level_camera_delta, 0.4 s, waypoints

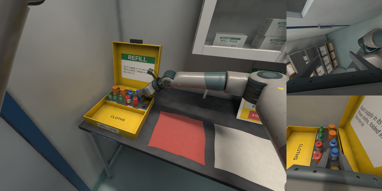R -40 438 614, -65 64 41, 53 0 85, 35. L -291 -152 -105, -22 73 -64, 37 67 64, 128. Base. Head -2 36. Camera 514, 0 59 81, 100 0 0

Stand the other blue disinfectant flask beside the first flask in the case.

R500511501500500500497 L500500500 B500500500
